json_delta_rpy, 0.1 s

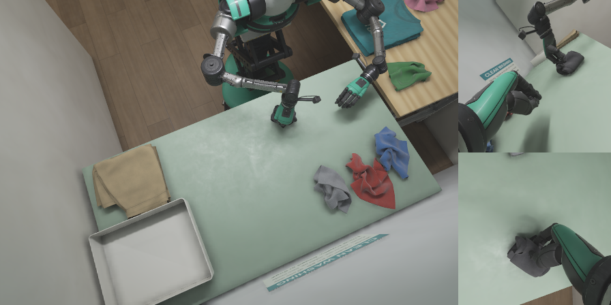R 562 -150 49, -37 27 -89, 72 -52 -46, 3, tips 16 42 122, 19 61 125, 4 59 125, -13 55 122, -27 56 109. L 608 87 77, 19 -53 -82, -28 78 -57, 0, tips 12 -43 123, 22 -50 125, 3 -51 125, -12 -50 122, -27 -53 109. Base. Camera 944 -578 1206, -27 10 -96, 40 92 -2

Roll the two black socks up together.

{"right": {"position": {"x": 1.1, "y": -0.6, "z": -1.2}, "rotation": {"roll": -1.4, "pitch": -2.1, "yaw": -0.1}, "grip": 0.17, "thumb": {"thumb_x": -1.0, "thumb_y": -13.1, "thumb_z": 2.1}, "index": {"index_x": 0.3, "index_y": 7.1, "index_z": 1.0}, "middle": {"middle_x": 0.0, "middle_y": 5.2, "middle_z": 0.1}, "ring": {"ring_x": 0.0, "ring_y": 2.7, "ring_z": 0.0}, "little": {"little_x": 0.8, "little_y": 3.8, "little_z": 0.0}}}
